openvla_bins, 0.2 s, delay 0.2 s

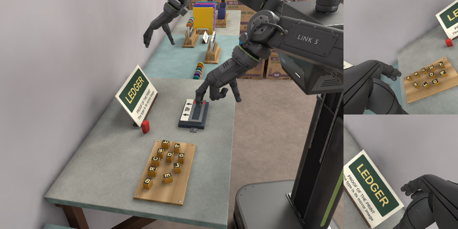R -45 -270 1090, 6 82 57, -100 9 -3, 81, tips 13 -10 103, 18 89 104, 3 90 105, -11 90 102, -24 88 86. L 119 -35 721, 6 82 57, 100 -9 3, 81, tips 13 11 103, 20 -89 104, 5 -90 105, -8 -33 57, -18 -32 52. Base. Camera 639, -5 -82 -57

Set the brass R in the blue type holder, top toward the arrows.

128 128 128 128 128 128 255 128 128 128 128 128 128 128 128 128 128 128 128 128 128 128 114 142 136 128 133 131 199 128 123 128 128 134 128 128 134 128 128 128 128 128 128 128 128 128 128
